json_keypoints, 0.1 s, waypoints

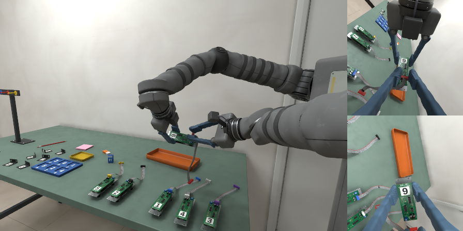R 559 -259 230, -30 -66 -69, -40 -57 72, 31. L 496 -193 255, 58 -76 -29, -39 -57 72, 16. Camera 626 400 430, -10 -98 -18, -100 9 2
{"right": {"points": [595.6, -180.2, 312.6, 569.5, -244.4, 211.3, 548.9, -273.7, 248.2]}, "left": {"points": [426.9, -102.0, 290.4, 489.1, -203.7, 268.2, 503.4, -182.9, 242.2]}}

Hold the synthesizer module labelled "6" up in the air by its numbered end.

{"right": {"points": [596.4, -179.9, 312.5, 564.1, -252.8, 222.2, 556.0, -264.6, 236.9]}, "left": {"points": [426.7, -101.4, 290.8, 492.1, -198.6, 262.9, 500.1, -186.9, 248.2]}}
